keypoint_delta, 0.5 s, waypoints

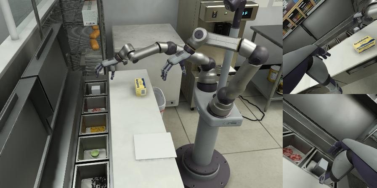R -253 814 1403, -28 96 -7, -94 -29 -17, 86, tips 17 0 137, 27 102 138, 5 102 138, -16 103 134. L 182 638 1125, 0 100 0, 97 0 24, 106, tips 17 12 136, 28 -115 137, 5 -116 138, -18 -116 134. Camera 1008, 0 56 83, 100 0 0

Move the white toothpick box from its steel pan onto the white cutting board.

R467546512475505497475478499t500500500i500500500m500500500r500500500 L500500500500500500500500500
